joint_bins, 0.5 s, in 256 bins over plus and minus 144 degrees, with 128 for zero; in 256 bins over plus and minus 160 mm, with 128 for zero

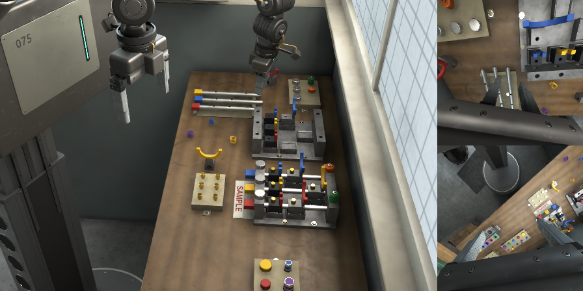R joints 134 -5 -96 119 -57 32 -138, 312 42 406, 0 0 -100, 0 100 0, 110. L joints 79 91 -104 105 -71 -6 -69, 272 616 115, -9 3 -100, 16 -99 -4, 37. Torso joints 875. Base. Camera 875 -576 964, -42 65 -63, 84 54 0

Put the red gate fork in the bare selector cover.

128 128 128 128 128 128 128 255 124 128 130 106 127 135 99 80 128 128 128 128
